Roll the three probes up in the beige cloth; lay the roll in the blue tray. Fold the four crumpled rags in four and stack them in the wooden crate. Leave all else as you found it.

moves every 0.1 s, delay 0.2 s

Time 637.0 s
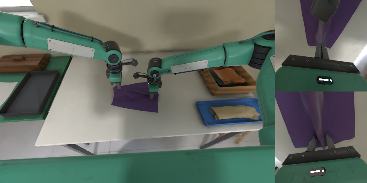C553 R522645350500600500501500600029e605555329 L477626349500600500503500400002e398530320 E497553

R501503499500500500492
hold
hold
hold
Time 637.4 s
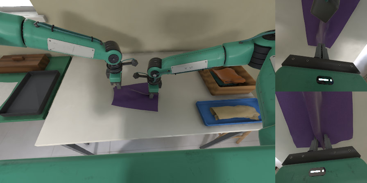C553 R522645350500600500501500600021e605555329 L477626349500600500503500400002e398530320 E497553

R501503499500501500493
Re498498501
hold
hold
hold
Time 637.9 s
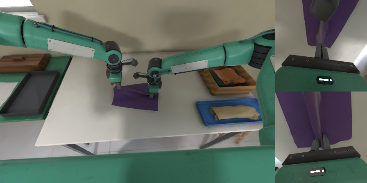C553 R522646350500600500502500600015e605554329 L477627349500600500503500400002e398531320 E497553

hold
R501501499500500500493
R501500499500500500493
R500498499500500500493
R500496499
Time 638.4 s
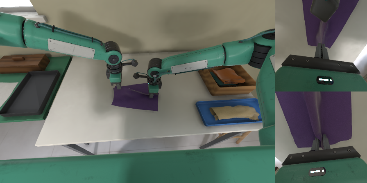C553 R522646350500600500502500600006e605554329 L477627349500600500503500400002e398531320 E497553

R500496499500500500495
hold
hold
R500499499
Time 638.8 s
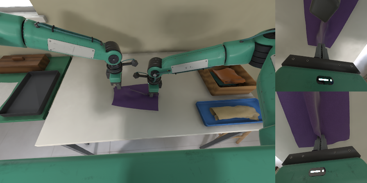C553 R522645350500600500502500600002e605554329 L477627349500600500503500400002e398531320 E497553

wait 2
R501488499500499500500 L499498498
R502477499500498500500 L499497498500499500500
R502471500500497500500 L499496498
R502472499500497500500 L499496498
R502470500500498500500 L499493498
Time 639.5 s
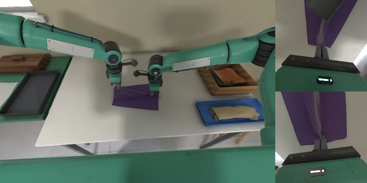C553 R523637350500600500499500600002e607550328 L477626348500600500504500400002e397530319 E497553

R502469499500498500500 L499489498500499500500
R502465499 L500482498
R502463498500499499500 L500476497
R502460498500499499500e503479494 L501470497
